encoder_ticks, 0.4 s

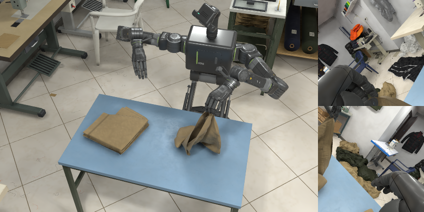R joints 96 92 -48 126 101 -65 19, 413 -312 339, 26 19 -95, 88 35 31, 96, tips 15 -12 123, 21 106 124, 4 106 125, -13 107 122, -28 104 102. L joints 99 35 -55 94 67 -68 23, 625 89 357, 34 -21 -92, -77 50 -40, 0, tips 18 -49 121, 22 -62 126, 3 -54 124, -12 -51 122, -28 -53 109. Torso joints 171. Base. Camera 1862 186 1565, -69 -20 -70, -27 96 -1
3140,3099,1503,3482,3202,1303,2263,96,15,-12,123,21,106,124,4,106,125,-13,107,122,-28,104,102,3175,2451,1420,3119,2809,1270,2310,0,18,-49,121,22,-62,126,3,-54,124,-12,-51,122,-28,-53,109,171,0,0,2048

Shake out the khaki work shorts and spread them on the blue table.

3127,3133,1479,3511,3258,1438,2191,96,15,-12,123,21,106,124,4,106,125,-13,107,122,-28,104,102,3250,2447,1448,3142,2769,1226,2390,0,21,-79,101,19,-34,114,5,-45,119,-12,-51,122,-28,-53,109,172,0,0,2048
